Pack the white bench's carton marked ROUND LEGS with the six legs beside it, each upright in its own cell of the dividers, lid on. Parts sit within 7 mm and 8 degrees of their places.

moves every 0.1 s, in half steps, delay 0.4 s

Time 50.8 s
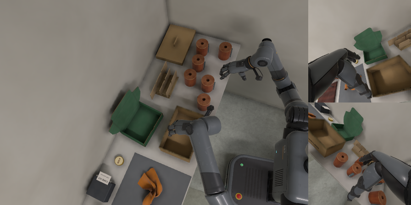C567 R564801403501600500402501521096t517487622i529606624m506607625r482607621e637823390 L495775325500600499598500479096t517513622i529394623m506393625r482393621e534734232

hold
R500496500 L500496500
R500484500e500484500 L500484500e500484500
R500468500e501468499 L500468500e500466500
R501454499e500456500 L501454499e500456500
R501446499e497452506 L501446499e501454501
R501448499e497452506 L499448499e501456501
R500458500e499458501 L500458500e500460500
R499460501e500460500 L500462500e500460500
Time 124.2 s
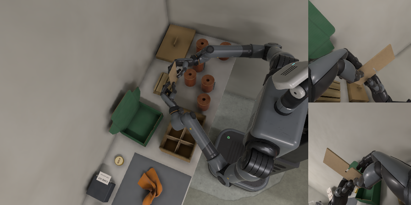C567 R487798410457498410410494543026t517525623i525568625m506568625r487541566e618800438 L481799398533497594594509468000t517461623i524447625m506448624r487458556e547820279

R528502559504500499500 L497500489
R534508562510500496500 L494500477499502504500
R534512556517500491500 L494502466496506510500
R530516544527502487500 L497502463493512518500
R524518532532502484500e527440538 L500504466490516524500
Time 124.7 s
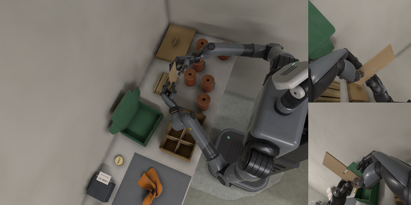C567 R490798418457499410410494543026t517525623i525568625m506568625r487541566e622800438 L481799398533497594594509468000t517461623i524447625m506448624r487458556e546820278

R524520527534500483500 L501502470487520527500
R524520527534500483500 L504502476486520528500
R526520528535502484500 L506502477486520531500t504470485i498519491m500515492r500499500
R526520528535502484500 L507502476486522531500
R523520525534502483500 L507502476486522531500
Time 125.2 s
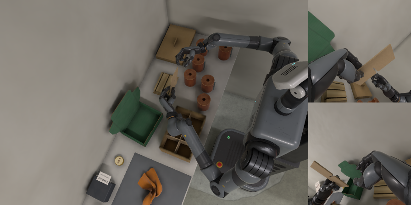C567 R498803431457523413410495543026t517526623i525568625m506568625r487541566e629788445 L480800389541508591589521458000t517461623i524447625m506448624r487458556e533811262

R523520525534502483500 L506504477486520531500
R523522525534500483500 L506504477487520530500
R523522525534500483500 L506504477487520530500
R523522525535502484500 L507502479486520531500
R524522524537502483500 L507504479485520530500
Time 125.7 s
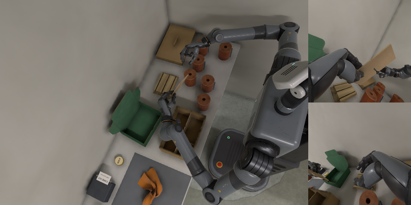C567 R505810439462556426410495543026t517526623i525568625m506568625r487541566e634769452 L482801382551533579570537439000t516462623i524447625m506448625r486457556e527806258

R523524523534502483500 L508502477486520528500
R521524524534502483500 L508502477487520530500
R523526525534502483500 L510504479486520531500
R524524527535502484500 L508504480486520531500
R524526527535502484500 L510504479485522530500
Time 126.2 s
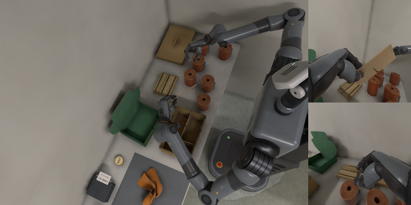C567 R513817447473582450409496542026t517526623i525568625m506568625r487541566e634753454 L484803375552557563545545423000t516462623i524447625m506448625r486457556e521801256

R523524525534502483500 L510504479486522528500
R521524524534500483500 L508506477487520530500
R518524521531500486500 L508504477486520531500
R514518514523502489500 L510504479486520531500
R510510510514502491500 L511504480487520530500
